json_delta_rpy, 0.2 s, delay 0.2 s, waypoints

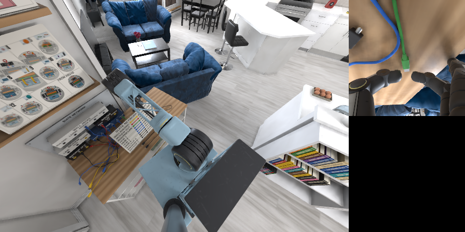R 872 -91 837, 29 -30 -91, 87 48 12, 19, tips 0 -23 158, 30 99 175, 0 19 160, -30 98 175. Base. Camera -7 158 1897, 41 -35 -84, -65 -76 0

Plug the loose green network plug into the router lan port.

{"arm": {"position": {"x": -16.3, "y": 27.1, "z": 0.0}, "rotation": {"roll": -0.9, "pitch": 1.4, "yaw": -2.3}, "grip": 0.13, "thumb": {"thumb_x": 0.0, "thumb_y": -0.2, "thumb_z": 0.1}, "index": {"index_x": 0.0, "index_y": 17.4, "index_z": -11.6}, "middle": {"middle_x": 0.0, "middle_y": 0.1, "middle_z": -0.1}, "ring": {"ring_x": 0.0, "ring_y": 16.8, "ring_z": -9.9}}}
